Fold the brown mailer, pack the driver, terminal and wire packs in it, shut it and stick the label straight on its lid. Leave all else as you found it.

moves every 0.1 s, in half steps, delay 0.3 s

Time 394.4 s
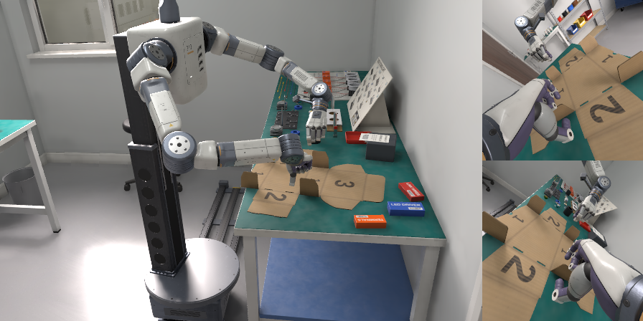C526 R532672553506599515534484593029t516517607i516577607m506544574r490540566l479539560e445620509 L558672625495599485534516593029t516483607i516423608m506456574r490460566l479461560e526602714

R435554449494500501500 L482554582504502499500
R457546465 L488546554504500499500
R480534484 L496534526
R497520495 L499518506
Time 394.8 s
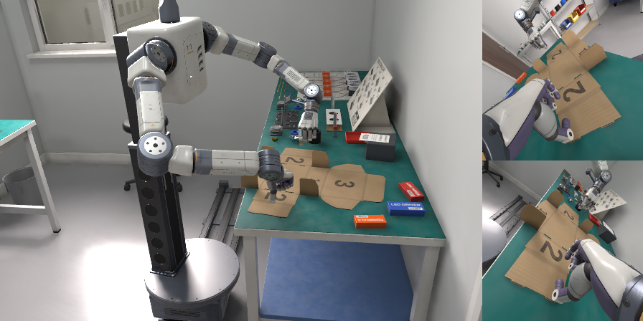C526 R515681540504599510534490593029t516517607i516577607m506544574r490540566l479539560e430617503 L554681645496599490534511593029t516483607i516423608m506456574r490460566l479461560e518601726

hold
hold
hold
R498504502 L500506498e505498495
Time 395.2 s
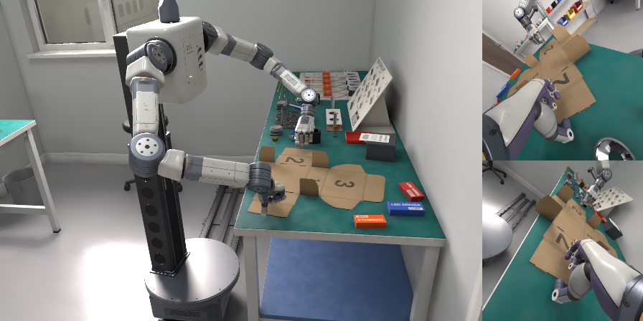C526 R509688536504600508534491593029t516517607i516577607m506544574r490540566l479539560e425618503 L552688653497600492534509594029t516483607i516423608m506456574r490460566l479461560e515603729

R498512502 L499514496
R501520506 L498518492
R504520509 L497520488
R505514511 L497514488
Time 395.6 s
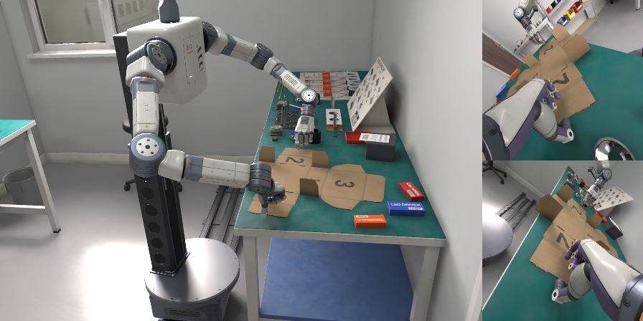C526 R509688536504600508534491594029t516517607i516577607m506544574r490540566l479539560e426618503 L552688653497600492534509594029t516483607i516423608m506456574r490460566l479461560e516603728

R503504512 L497506488
R502500510 L495500489
R502498510 L495498489
R504492507 L496492493
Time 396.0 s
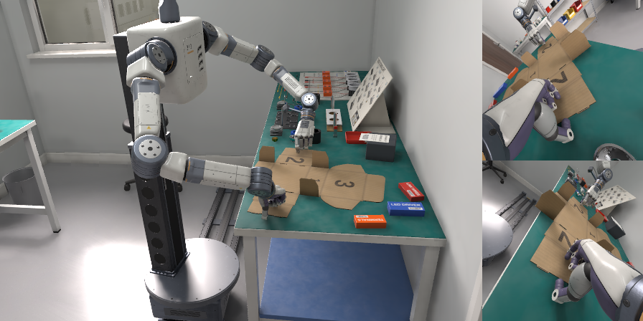C526 R510692537503600508534491593029t516517607i516577607m506544574r490540566l479539560e427620504 L551692651497600492534509594029t516483607i516423608m506456574r490460566l479461560e516605726

R504484507 L496482493500502500500t500499499
R504472509 L496470491
R503462512t500502498 L495462487t499497498
R504456519t500503498 L492458481
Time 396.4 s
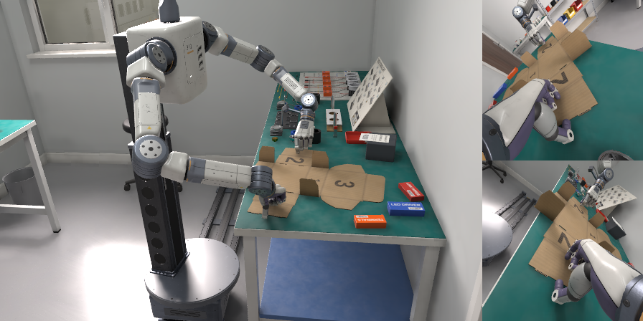C526 R510691538503600508534492594030t516515608i516577607m506544574r490540566l479539560e427620504 L551691649497600492534508594031t516485608i516423608m506456574r490460566l479461560e516605726

R508458527 L490458476t499496498
R510460533t499504498 L488460468
R512466536 L488464464t499496498e512484497
R512474536t499504498e516496498 L485474462t499495498e513488493
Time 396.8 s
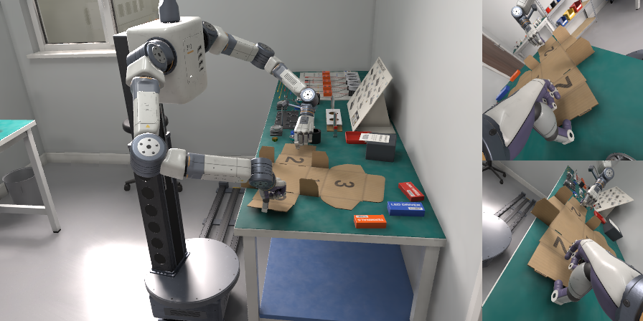C526 R510685540504600507535492593031t516514608i516577607m506544574r490540566l479539560e426618503 L551685648497600492534508594031t516486608i516423608m506456574r490460566l479461560e517602728

R512484534502500502500t500504498 L486482466
R507494523 L491494478t499497498
R505504511t500502499 L498504490
R496516491t500500499 L504516509
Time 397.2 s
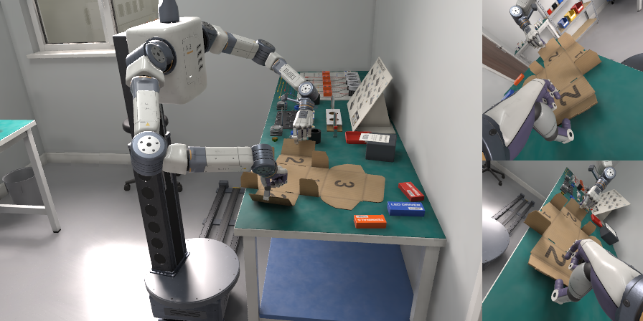C526 R512677545504600507535492593029t516516607i516577607m506544574r490540566l479539560e428616502 L549677643498600492534508594029t516483607i516423608m506456574r490460566l479461560e518599728

R491528478 L507526523t499501500
R488540468t500498500 L511540530t499502500
R489546470 L512546532
R489542470t500498500 L511542530t500502500
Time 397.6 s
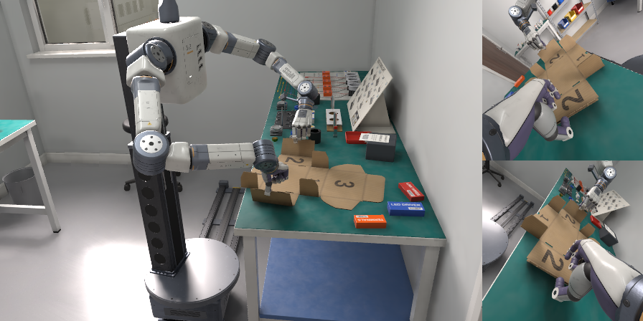C526 R513676547503600508535492593026t516520605i516577607m506544574r490540566l479539560e429616502 L548676641498600492535508593026t516480605i516423608m506456574r490460566l479461560e519598728

R490534474 L510532526
R494534481t500499500 L506534519
R497536497 L501536506t500501500
R506528519 L491528479
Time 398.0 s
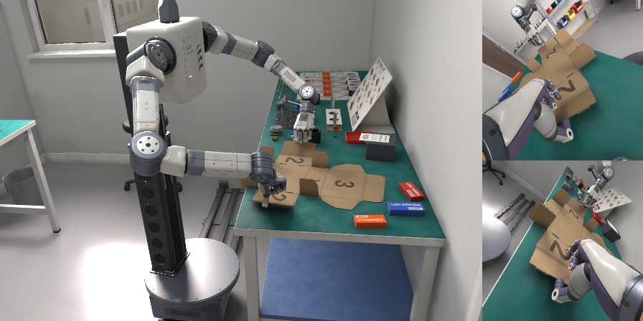C526 R510683540503600508535492593028t516517606i516577607m506544574r490540566l479539560e426617502 L550683648497600492535508593028t516482606i516423608m506456574r490460566l479461560e517601729

R515510540 L487510460e512506481
R520492551 L484490448e515496484
R518478553 L482478447e515492486
R518470551 L480470449e512492489
